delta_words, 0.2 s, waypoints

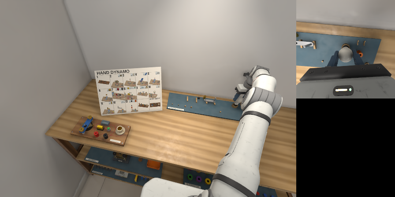R 618 647 640, 1 100 7, 100 0 -5, 43. Base. Camera 730, 0 71 71, 100 0 0

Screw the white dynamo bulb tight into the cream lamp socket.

R left 23 up 32 near 6 ccw 1 close 4
